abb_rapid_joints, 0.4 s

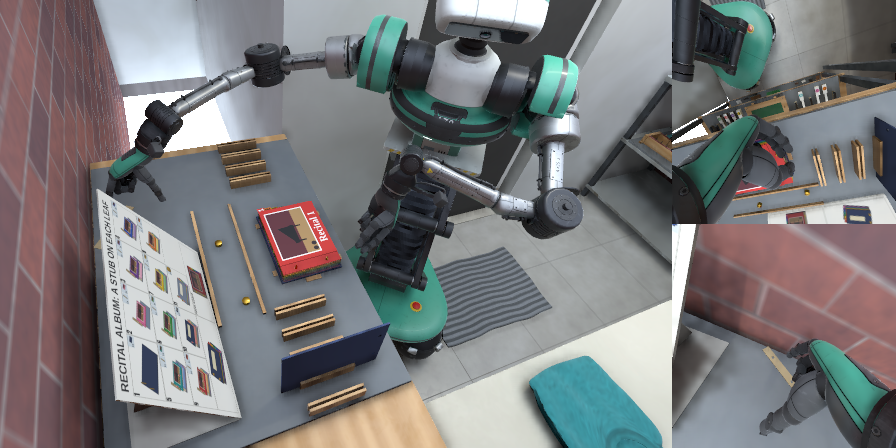R joints 30 74 -20 72 54 -58 53, 515 -648 110, 15 13 -98, 57 -82 -2, 72, tips 15 -12 123, 15 105 123, 6 44 74, -10 40 66, -21 39 60. L joints 70 16 -78 110 48 -88 -120, 444 -99 135, 77 -42 -47, 44 -18 88, 12, tips 15 -34 124, 23 -60 125, 6 -60 125, -10 -41 66, -21 -39 60. Torso joints 281. Base. Camera 1059 -37 868, -66 -14 -74, -32 94 11
T_ROB_R: MoveAbsJ [29.9,73.8,-20.3,71.7,54.4,-58.1,53.1], vmax, fine, tool0;
T_ROB_R: g_MoveTo 71.5;
T_ROB_R: Set_thumb [15.4,-12.0,122.9];
T_ROB_R: Set_index [15.5,105.4,123.5];
T_ROB_R: Set_middle [6.3,43.7,74.4];
T_ROB_R: Set_ring [-9.9,40.4,66.1];
T_ROB_R: Set_little [-20.9,39.0,59.6];
T_ROB_L: MoveAbsJ [70.0,15.8,-77.6,109.8,48.2,-88.2,-119.7], vmax, fine, tool0;
T_ROB_L: g_MoveTo 11.8;
T_ROB_L: Set_thumb [14.7,-33.6,123.8];
T_ROB_L: Set_index [23.2,-60.3,125.4];
T_ROB_L: Set_middle [6.2,-60.5,124.9];
T_ROB_L: Set_ring [-10.0,-40.5,65.8];
T_ROB_L: Set_little [-21.0,-38.8,59.7];
Set_torso [281.1];
Set_base [0.0,0.0,0.0];

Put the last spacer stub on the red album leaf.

T_ROB_R: MoveAbsJ [31.3,72.2,-20.9,69.9,52.4,-58.2,54.1], vmax, fine, tool0;
T_ROB_R: g_MoveTo 53.3;
T_ROB_R: Set_thumb [15.4,1.1,124.4];
T_ROB_R: Set_index [15.5,89.8,123.1];
T_ROB_R: Set_middle [6.2,43.1,73.9];
T_ROB_R: Set_ring [-9.9,39.6,65.2];
T_ROB_R: Set_little [-21.3,38.3,59.0];
T_ROB_L: MoveAbsJ [70.0,15.8,-77.6,109.7,48.2,-88.2,-119.7], vmax, fine, tool0;
T_ROB_L: g_MoveTo 12.0;
T_ROB_L: Set_thumb [14.7,-33.4,123.9];
T_ROB_L: Set_index [22.6,-59.8,125.6];
T_ROB_L: Set_middle [6.2,-59.9,124.9];
T_ROB_L: Set_ring [-10.0,-40.5,65.5];
T_ROB_L: Set_little [-20.7,-38.7,59.7];
Set_base [0.1,-0.1,0.0];
